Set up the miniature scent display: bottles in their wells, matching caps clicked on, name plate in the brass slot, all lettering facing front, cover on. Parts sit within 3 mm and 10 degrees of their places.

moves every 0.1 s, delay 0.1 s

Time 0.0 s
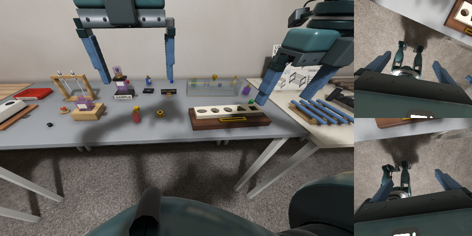C541 R560537307500600501598500518110e616496258 L481525307500600500599500517110e417483269

hold
R500497500 L500497500
R500490500e500491500 L500490500e500491500
R500482500e500482500 L500482500e500482500
R500479500e500478500 L500478500e500478500
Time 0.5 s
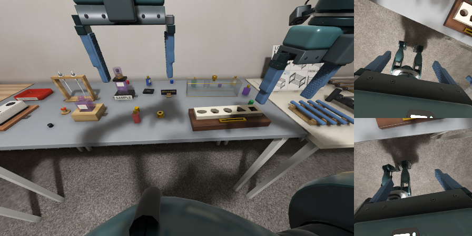C541 R560536307500600501598500518110e616496258 L481525307500600500599500517110e417483269

R500481500e500479500 L500481500e500479500
R500487500e501485500 L500487500e499484500
hold
hold
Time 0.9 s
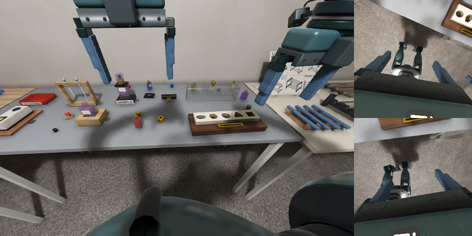C541 R560537307500600501598500518110e616496258 L481526307500600500599500517110e416483269

hold
hold
hold
R500499500 B501499500
B505496498
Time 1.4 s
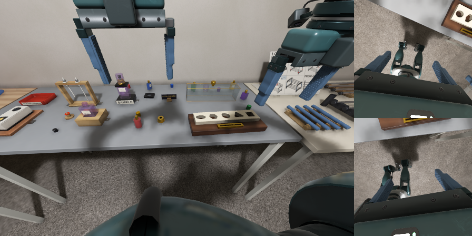C541 R560537307500600501598500518110e616496258 L481525307500600500599500517110e417483269

B511491495
B519486492
B525481490
B531476487
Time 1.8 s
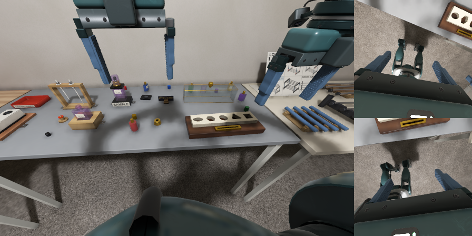C541 R560537307500600501598500518110e616496258 L481525307500600500599500517110e417483269

B536472485
B541469483
B544466482
B546464480
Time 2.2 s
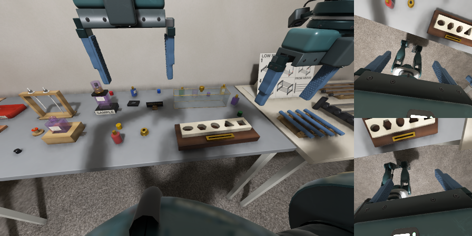C541 R560537307500600501598500518110e616496258 L481525307500600500599500517110e417483269

B547462480
B549462480
B550461479
B548463480
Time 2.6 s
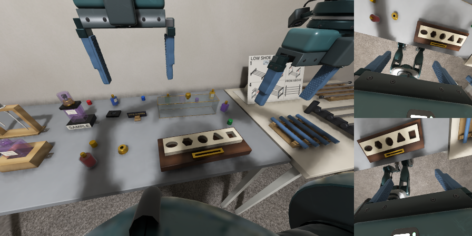C541 R560537307500600501598500518110e616496258 L481525307500600500599500517110e417483269

B545465481
B542467482
B538470483
B533474486
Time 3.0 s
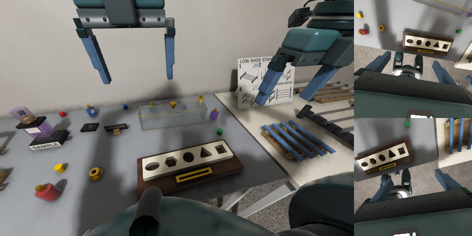C542 R560537306500600500598500518110e616496258 L481526307500600500599500517110e416483269

B529478488
B523483491
B516488494
B509493496
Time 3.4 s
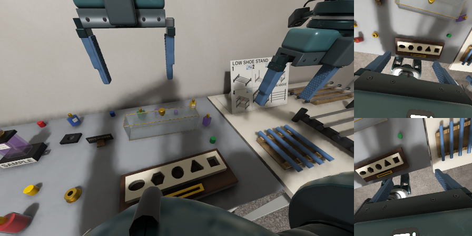C542 R560537306500600500598500518110e616496258 L481526307499600500599501517110e416483269

hold
hold
hold
hold
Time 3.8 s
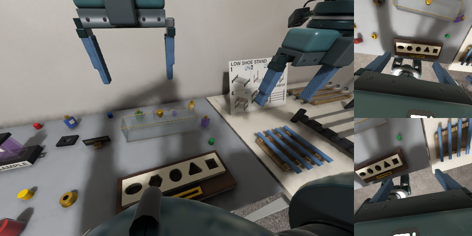C541 R560537307500600501598500518110e616496258 L481525307500600500599500517110e417483269

hold
hold
R501500500
R503500501500501501500
R506501502501501502500e504505496
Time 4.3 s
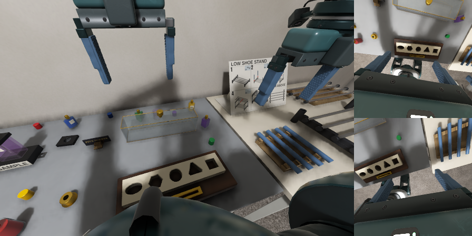C541 R560537307500600501598500518110e616496258 L481525307500600500599500517110e417483269

R509502503501502503500e506506493
R511502504501502504500e507508493
R513503505501502504500e509511493
R515505506501503505500e510515492
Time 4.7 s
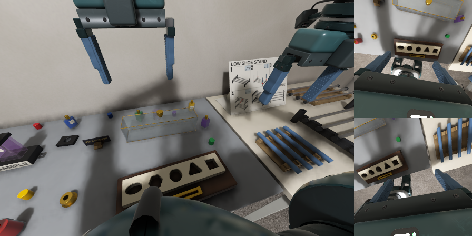C541 R564538308495600502599505515110e620500255 L481526307500600500599500517110e416483269

R517506506501503506500e511517491
R517508507501502507500e511519491
R517511507501502507500e512522492
R516513508501501507500e512524494
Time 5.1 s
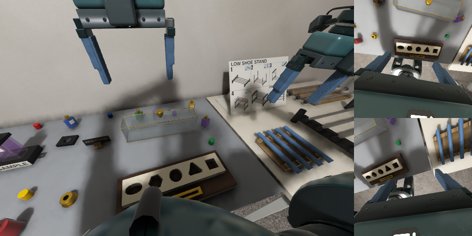C541 R571541311485599504598514511110e624509252 L481525307500600500599500517110e416483269

R515515509501500508500e511526496
R512518509501499508500e510528498
R509521510501498508500e509531501
R504522511501497508500e507530505
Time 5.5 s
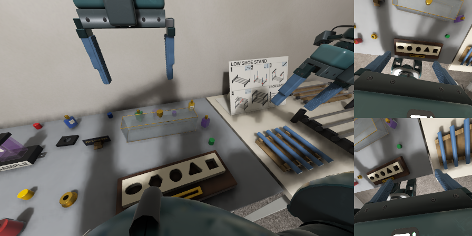C541 R577548314474596505596526512110e629521251 L481525307500600500599500517110e416483269

R500524512500495508500e505530510
R496524513500493507500e503529514
R490526514501491507500e502530517
R485525514501490506500e499527520
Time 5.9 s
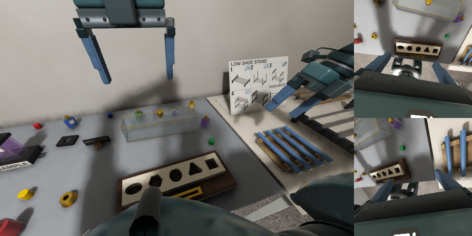C541 R576558320462593503591537520110e630534256 L481525307500600500599500517110e416483269

R481524515501489504500e496524524
R478523515501488502500e493520527 Le501499500
R475521514502486501500e492514529
R472518514503485499500e490510531
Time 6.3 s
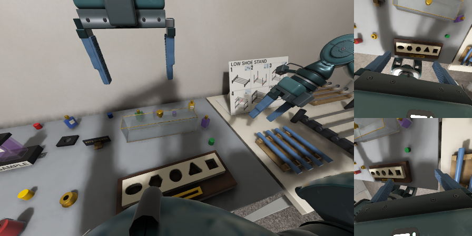C541 R568568326457590497584541535110e628542267 L481526307500600500599500517110e417483269

R472518513503485498500e488505531
R474516512503485496500e487500530
R476513511504485495500e487497527
R478511511504486494500e485493528
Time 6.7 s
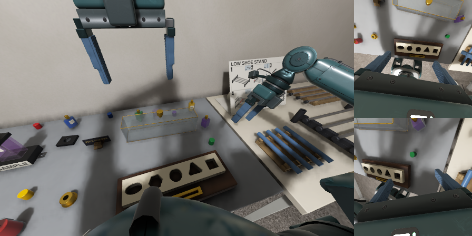C541 R556575332462592492575536556110e622543280 L481525307500600500599500517110e417483269

R480509510504486493500e485491526
R483507510505487492500e484487523 Le500500500
R487507509505488491500e485484519
R490505509505489491500e486485517
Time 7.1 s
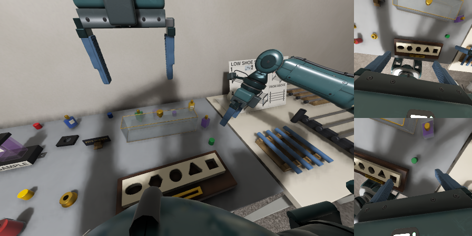C541 R548579336474596491565524572110e616538290 L481525307500600500599500517110e417483269

R493503509505490491500e486484515
R496502508504491491500e488484512
R498501508504493492500e488483510
R499500507504494493500e490486508
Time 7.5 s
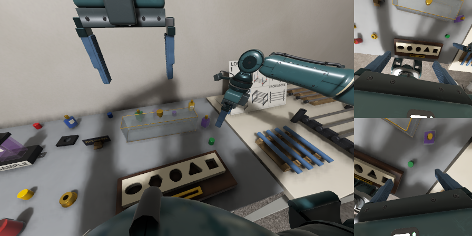C541 R546580340488599495556511582110e610531296 L481525307500600500599500517110e417483269

R500500506503495493500e492488506
R501500505502496494500e492488505
R501499505502497496500e496492502
R501499503502498497500e498496501
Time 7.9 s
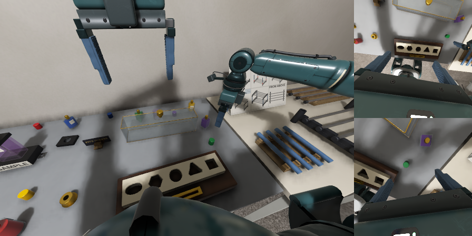C541 R545580342498600499551502586110e607526298 L481526307500600500599500517110e417483269

hold
hold
hold
hold
R497501508500499501460 L494504497500500500460
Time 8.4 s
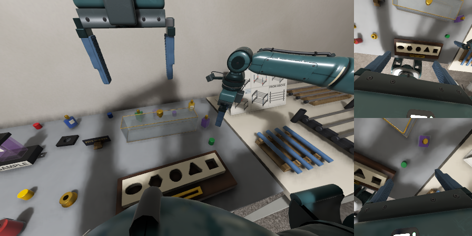C541 R546580343500600500550500587110e607526298 L481525307500600500599500517110e417483269

R493502518501499502460 L486509494500500500460
R487502531503498506460 L475515491500499500460
R482503542505497509460e485502513 L467520488500498500460
R479504550507495512460e481505516 L461524485500498500460
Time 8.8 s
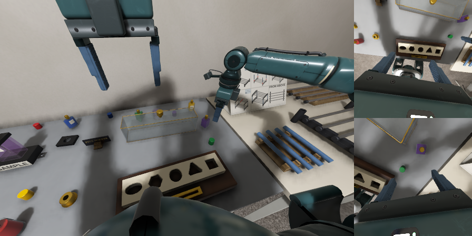C541 R542581352494600503548501588084e602527303 L473530304500600500598500518082e406486266

R477504553507495513462e478507517 L458526483500498500464
R477504554507495513500 L457526483500498500500
R477503554507495513500 L458526483499497500500e462520475
R477503555507495513500 L457527483e464522473
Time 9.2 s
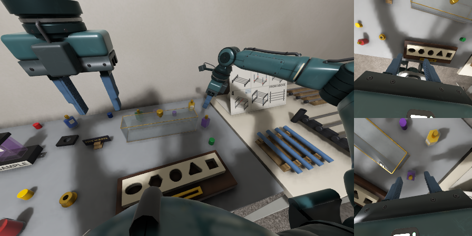C541 R532582374475596510541501591048e591531310 L456541297500600501598500521046e389494256

R477504554507495513500 L457526483500498500500e466525472
R480507546506496512500 L457526483500497500500e468529470
R484510536505497510500 L458526483500497501500e470532468
R491512523 L458526483500498501500e474535467
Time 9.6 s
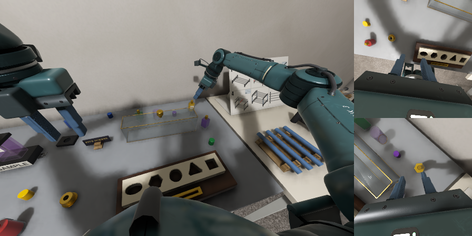C541 R524586395458589515535501594042e575538318 L437553290500600500597499525041e375507243

R496511511502499502500 L458526482499498500500e476538464
R499508504 L458527481499498500500e480540461
R500505501 L458527480500497501500
L459526479500497501500
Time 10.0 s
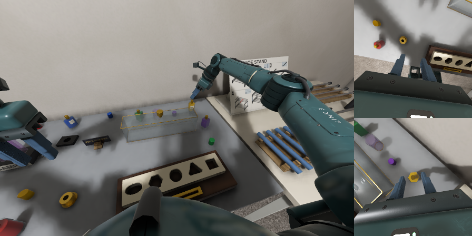C541 R522590399455588516533500594042e571540319 L419564282500600500596500527041e366524227

L460526477
L461527475500498500500
L462527475500497500500
L463527475500497501500
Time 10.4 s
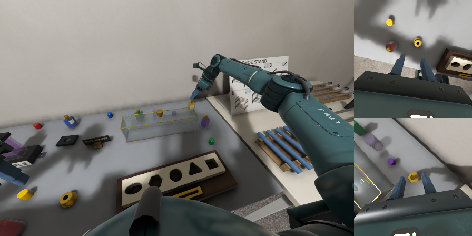C541 R522590399455588516534500594042e571540319 L402575272501600501595499531041e365545207

L464527475499497501500e516532457
L471526479e516516463
L478524485500499501500e513503469
L487519492e508497481
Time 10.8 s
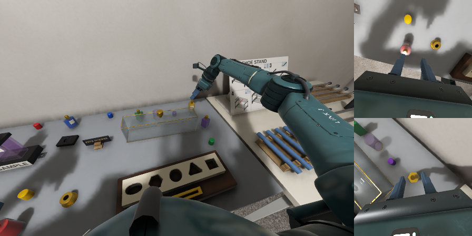C541 R522590399455588516534500594042e571541319 L389587263501600500594500534041e372554191

L494513497e504497491
L498507500e501495497
L500504500e500494498
L500502500
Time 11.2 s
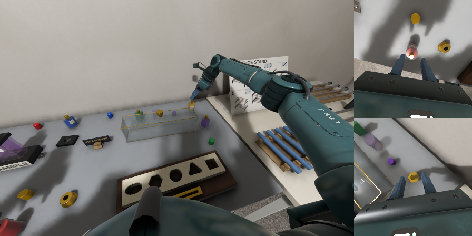C541 R522590399455588516534500594042e571540319 L386592261500600500594500534041e373552188

hold
hold
hold
hold
L500505498500500500487
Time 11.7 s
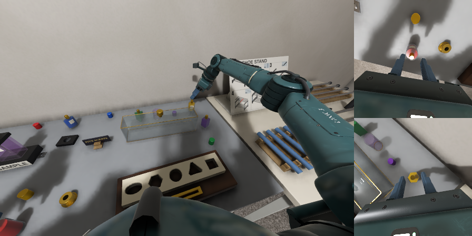C541 R522590399455588516534500594042e571540319 L386592261500600500594500534041e373551188

L499510496
L499513496
L500512498
L500509500
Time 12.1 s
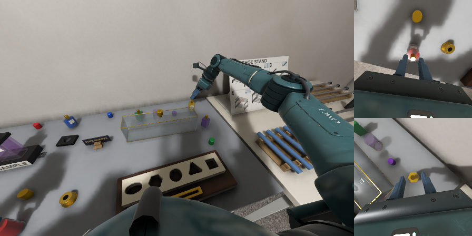C541 R522590399455588516534500594042e571540319 L386596260500600500594500534028e374552186

L500506501
L500503500
hold
hold
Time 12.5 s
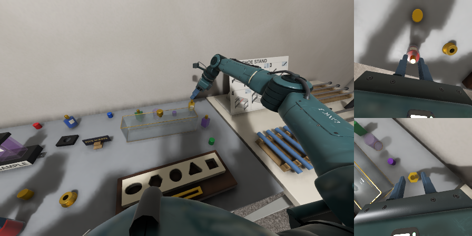C541 R522590399455588516534500594042e571540319 L386598260500600500594500534028e374551186

L500500500500500500472
hold
hold
hold
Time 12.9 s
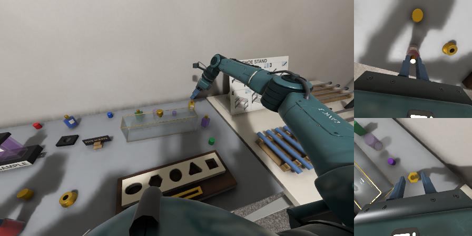C541 R522590399455588516534500594042e571540319 L386598260500600500594500534015e374551186

hold
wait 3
L501492501500499500500
L504484503500498500500
L513479509500493500500
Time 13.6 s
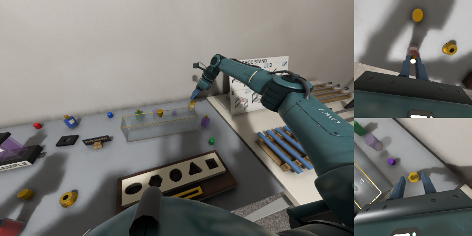C541 R522590399455588516534500594042e571540319 L386597260500600500594500534014e374551186

L521479515500487500500
L524483518499483500500
L524488518500482500500
L524492518500481500500
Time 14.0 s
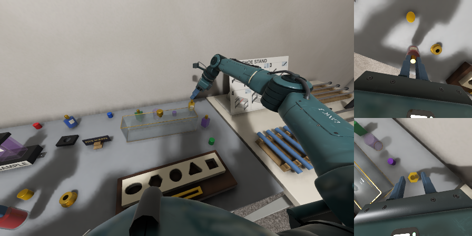C541 R522590399455588516534500594042e571540319 L395588266500600500585501552014e368546199

L525493517500480500500
L525494518500480500500
L524494518500481499500
L524494518501481499500
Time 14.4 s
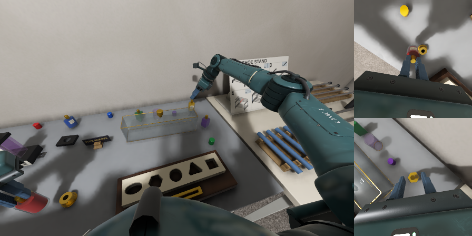C541 R522590399455588516534500594042e571540319 L406586274499600499567501574014e364540213

L525495517500480500500e498483534
L526495517500480500500e500480536
L525495517500480500500
L526495515500480500500
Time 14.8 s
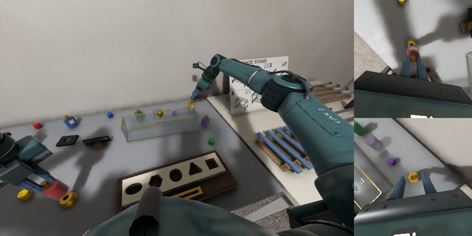C541 R522590399455588516534500594042e571540319 L416584281500600500543500590014e364532229

L527495513500481500500
L528495511501481500500
L529495509501480500500
L530495506500480500500
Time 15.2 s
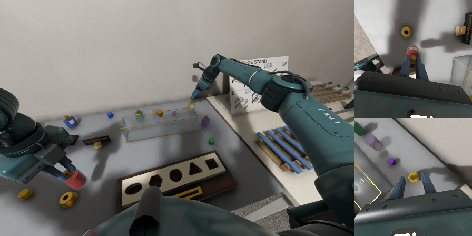C541 R522590399455588516534500594042e571540319 L428582286500600500516500599014e368526243

L530496504500481499500
L530496503500481500500e515482528
L530496502500481500500
L530496502500480500500
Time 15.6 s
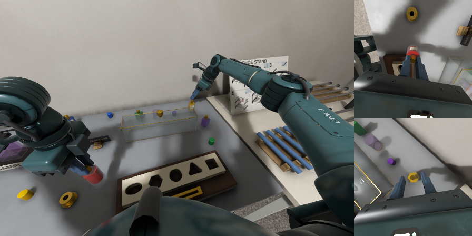C541 R522590399455588516534500594042e571540319 L441580288499600500487500599014e375519256

L531497502500480499500
L531497503500481500500
L530497502500481500500
L530497502501480500500
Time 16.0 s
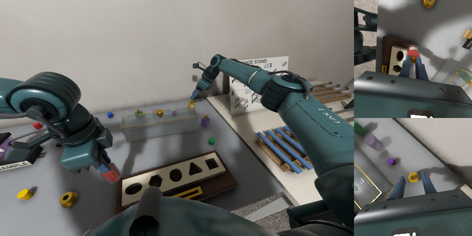C541 R522590399455588516534500594042e571540319 L454579289499600499460500592014e384513268

L531497502501480500500
L531497503500481500500e529485521
L531498503500481499500e529486518
L531498503500480499500
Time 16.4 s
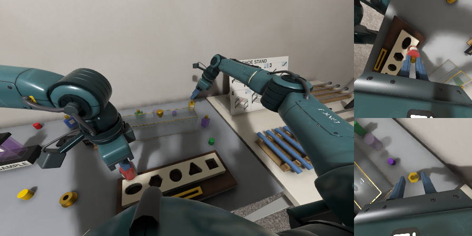C541 R522590399455588516534500594042e571540319 L467578289499600500436500577014e396507277

L530497502500480500500
L530497502500481500500
L531498502500481500500
L531498502500481500500
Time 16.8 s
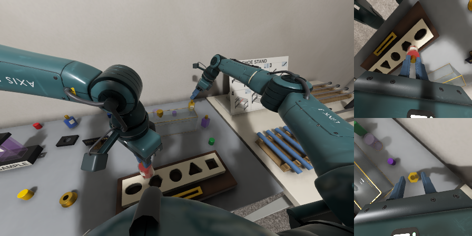C541 R522590399455588516534500594042e571540319 L480577290500600500416500555014e409503283

L531499503501481500500
L531503503501483499500
L530508502500487499500
L520510501500492500500
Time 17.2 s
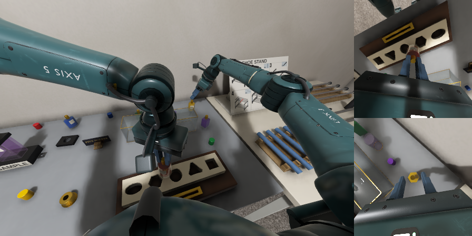C541 R522590399455588516534500594042e571540319 L494578291500600500405500531014e423501287

L510510501
L503508500
L500505500
L499502500
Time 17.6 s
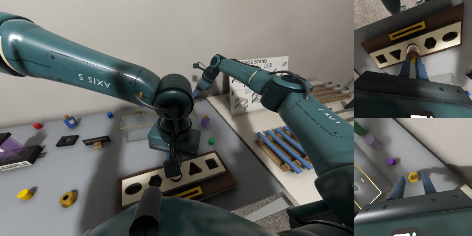C541 R522590399455588516534500594042e571540319 L498582291500600500404500527014e427502289

hold
hold
hold
hold
R498507499500500501487 L501500501500492500500
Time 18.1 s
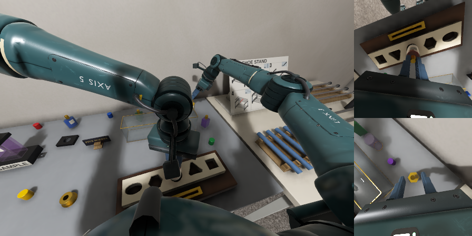C541 R522590399455588516534500594042e571540319 L498583291500600500404500527014e427502289

R497515498 L501501501500484500500e504494497
R498518498 L501502501500481500500
R499515499 L501502501500481500500
R499511500 L501502500500481500500
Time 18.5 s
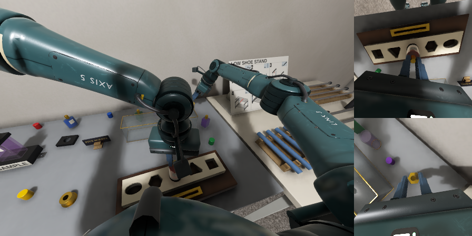C541 R521596398454587516534500594029e571544318 L498583292500600500400500502014e428500288

R500507500 L501503500500483500500
R500503500 L500506500500489500500
L500509500
L500511500
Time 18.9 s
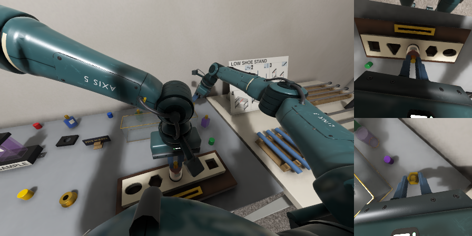C541 R521598398454587516534500594029e571545318 L498586292500600500401500485014e430500288

L500511500
L500509500
L500506500
L500503500
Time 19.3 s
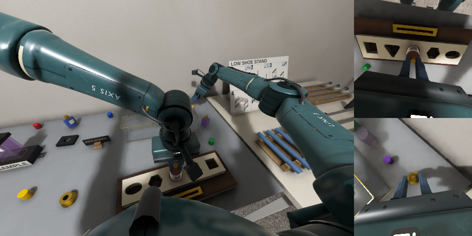C541 R521598398454587516534500594029e571545318 L498590292500600500401500485014e431501289

L500501500
hold
R500500500500500500471
hold
hold
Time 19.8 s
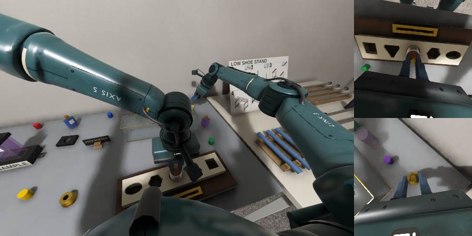C541 R521598398454587516534500594021e571545318 L498590292500600500401500485014e431502289

hold
hold
hold
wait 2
L500500500500500500513
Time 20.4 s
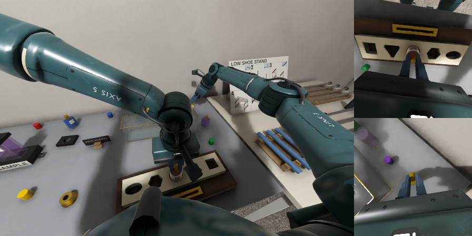C541 R521598398454587516534500594014e571545318 L498590292500600500401500485014e431502289

hold
hold
hold
R500496499 L500497500
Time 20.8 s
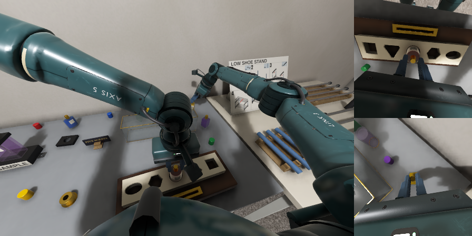C541 R521598398454587516534500594014e571545318 L498590292500600500401500485027e431502289

R500488499 L500490500
R498475495 L497483505500500500514
R495463487500499500500 L491479513
R493456480500498500500e521475493 L484483525501500500500
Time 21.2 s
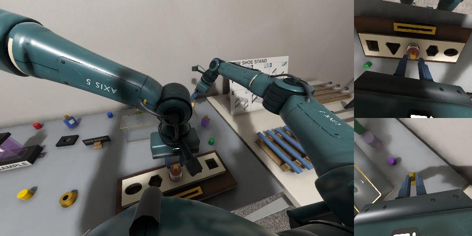C541 R520589396454587516533500594014e575540317 L497584295500600500401500485038e427500287

R491454474500497500500 L477491537502500500500
R488459466499496500500 L472498545503500500500
R485468458499496500500 L470502548503500501500
R483480452499496500500 L471503547503500501500e486508500
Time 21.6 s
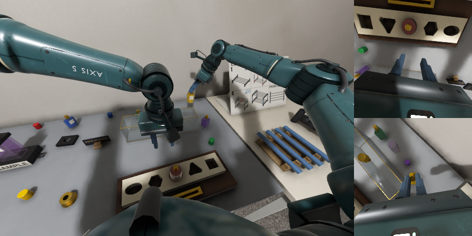C541 R515571382454587514529500596014e585531313 L486582312500600503401500485041e418503287

R482490448499496500500 L471503547503500501500
R481496446499496501500e521493488 L470502548504500500500
R480498447499497501500 L470502547504500500500
R480498446499497500500 L471502547504499500500
